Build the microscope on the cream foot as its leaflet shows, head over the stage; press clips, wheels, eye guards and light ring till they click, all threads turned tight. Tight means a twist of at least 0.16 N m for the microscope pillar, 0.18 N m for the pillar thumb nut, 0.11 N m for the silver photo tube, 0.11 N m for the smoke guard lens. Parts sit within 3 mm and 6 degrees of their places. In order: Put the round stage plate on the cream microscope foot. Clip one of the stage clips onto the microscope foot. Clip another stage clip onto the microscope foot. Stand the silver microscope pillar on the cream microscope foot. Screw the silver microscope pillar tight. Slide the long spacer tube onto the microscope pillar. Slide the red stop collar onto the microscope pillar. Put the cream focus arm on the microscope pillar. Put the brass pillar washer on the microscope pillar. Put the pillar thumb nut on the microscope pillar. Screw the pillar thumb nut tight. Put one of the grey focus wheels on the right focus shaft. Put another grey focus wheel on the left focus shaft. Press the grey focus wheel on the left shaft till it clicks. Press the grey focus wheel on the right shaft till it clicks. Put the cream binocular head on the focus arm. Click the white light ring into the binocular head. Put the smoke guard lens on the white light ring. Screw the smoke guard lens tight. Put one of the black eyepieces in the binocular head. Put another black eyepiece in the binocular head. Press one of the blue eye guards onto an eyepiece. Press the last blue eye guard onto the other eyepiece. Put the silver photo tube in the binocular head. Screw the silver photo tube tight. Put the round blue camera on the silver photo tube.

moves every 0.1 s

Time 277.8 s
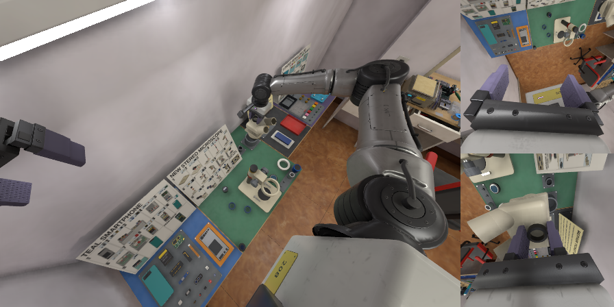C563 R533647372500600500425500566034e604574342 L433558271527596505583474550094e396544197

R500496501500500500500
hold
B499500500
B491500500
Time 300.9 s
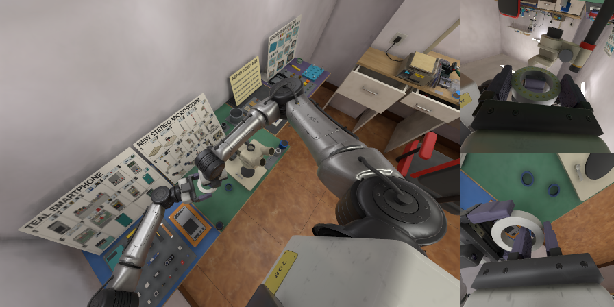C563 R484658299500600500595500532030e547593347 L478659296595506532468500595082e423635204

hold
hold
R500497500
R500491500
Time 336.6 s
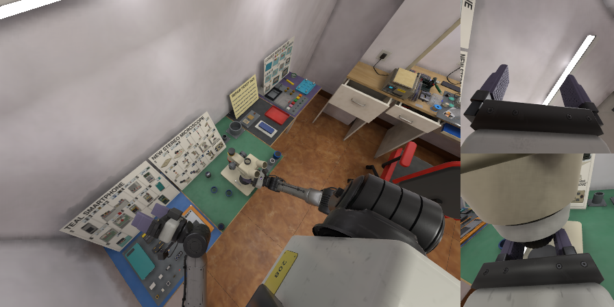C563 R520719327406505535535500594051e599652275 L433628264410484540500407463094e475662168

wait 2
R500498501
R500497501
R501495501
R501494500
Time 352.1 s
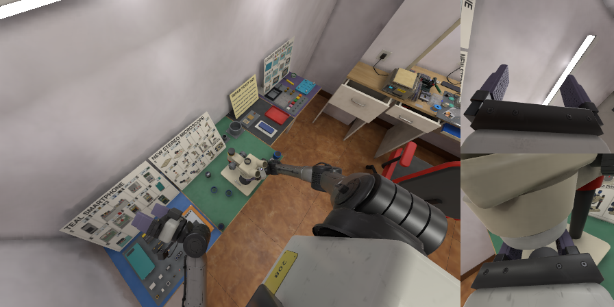C563 R520716326403505478478500598056e593647298 L433629264410484540500407463094e475662168

hold
hold
hold
R500500499500497500500
R500500499500493500500
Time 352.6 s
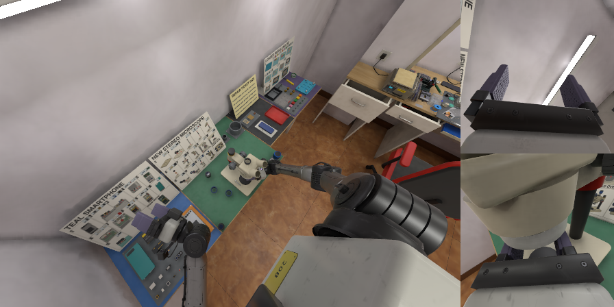C563 R520716326403505476476500597051e593647299 L433629264410484540500407463094e475662168

R500500499500487500500
R500500499500482500500
R499500499500484500500
R499500499500488500500
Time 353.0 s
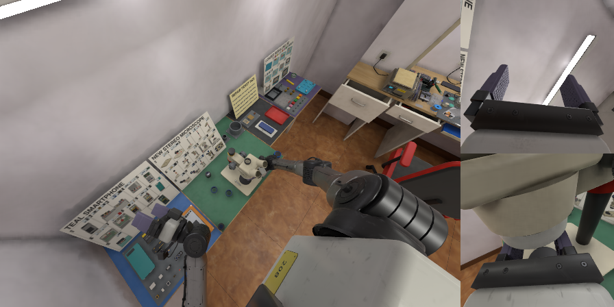C563 R521716325410505458458500591051e586646304 L433629264410484540500407463094e475662168

hold
hold
hold
R500500500500498499510
hold
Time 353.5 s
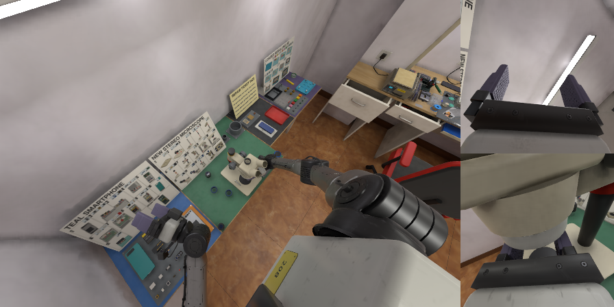C563 R521716325411505455455500589051e583646305 L433629264410484540500407463094e475662168

hold
hold
hold
hold
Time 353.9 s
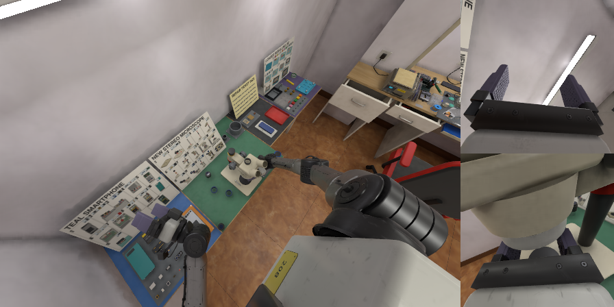C563 R521716325411505454454500589061e583646306 L433629264410484540500407463094e475662168

hold
hold
R500500500500504500495
R500500501500508500500
R501500501500513500500e520499491
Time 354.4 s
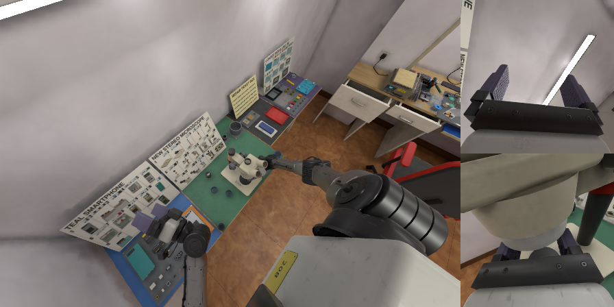C563 R520716325410505457457500590061e586646304 L433628264410484540500407463094e475662168

R500500502500516500500
R500500501500515500500
R500500501500511500500
hold
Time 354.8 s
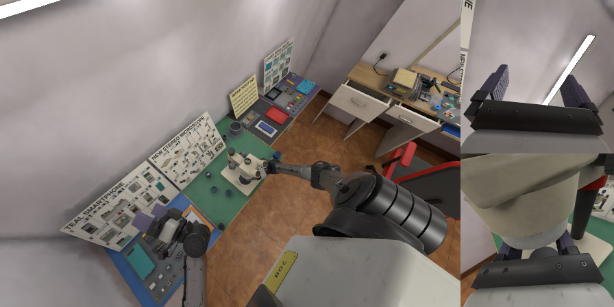C563 R520716326403505477476500597056e593646299 L433629264410484540500407463094e475662168

R499500501500502500500
hold
hold
R507500499
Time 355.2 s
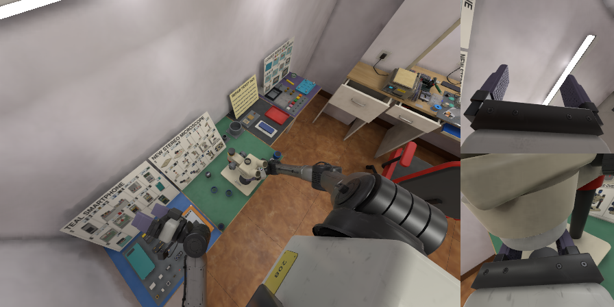C563 R520716326403505478478500598056e594646299 L433629264410484540500407463094e475662168

R509500497
R494500495
R476500493
R475500497
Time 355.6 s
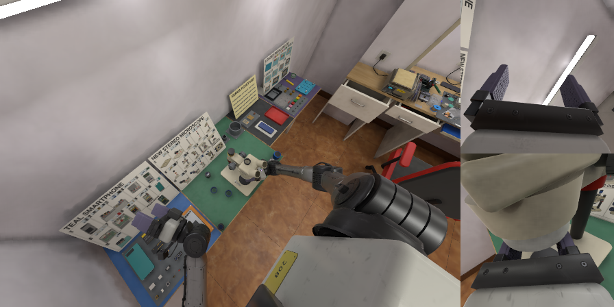C563 R518716325402506479479500598057e593647298 L433629264410484540500407463094e475662167

R487500504
R511500509
R526500509
R526500504
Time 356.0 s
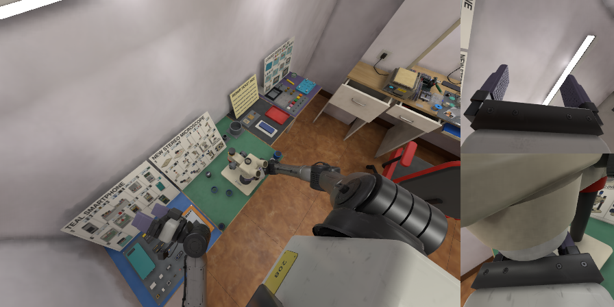C563 R518716326403505478478500598057e593646299 L433628263410484540500407463094e475662168

R514499497
R488500491
R470500490
R473500496
